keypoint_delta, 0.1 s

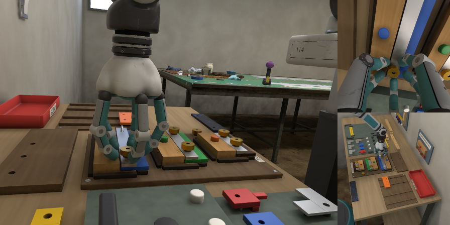R -56 157 392, 0 100 0, 91 0 -42, 37, tips 0 -27 146, 26 -9 146, 16 21 146, -16 22 147, -26 -9 147. Base. Camera 195, 2 23 97, 100 -8 0

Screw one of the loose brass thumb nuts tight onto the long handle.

R501500499500500476498500527t500504500i496502500m497497500r503496500l506502499 B500500500
